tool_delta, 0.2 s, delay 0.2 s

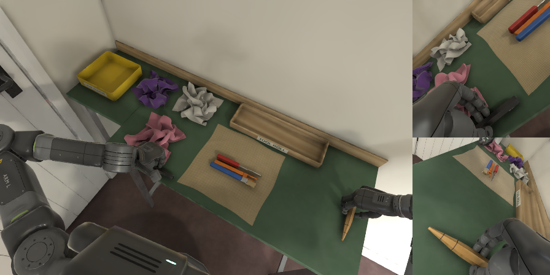R 494 757 197, 0 100 0, -85 0 53, 18, tips 15 30 125, 24 63 126, 6 63 126, -10 40 66, -22 39 59. L -144 758 343, -4 100 -7, -52 -8 -85, 13, tips 15 -32 125, 24 -60 125, 6 -58 127, -10 -40 66, -22 -39 60. Base. Camera 775, 3 85 52, 100 -4 0

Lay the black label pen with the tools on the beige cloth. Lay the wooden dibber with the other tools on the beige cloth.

R500500500500500500483t501515495i499494498m500494497r500501497l501500497 L500500500500500500487t501486496i499504499m500507497r500500497l501500498 B500500500
